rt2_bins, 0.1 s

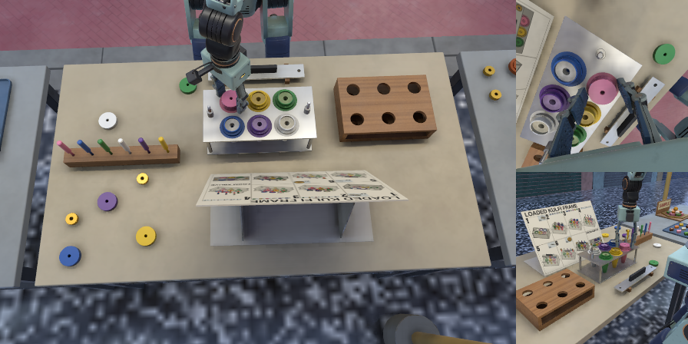R 401 -27 120, 0 1 -100, -70 -72 0, 61. Base. Camera 907 18 1022, -32 2 -95, 4 100 1

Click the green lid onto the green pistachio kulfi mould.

0 128 128 133 128 128 128 143 128 128 128
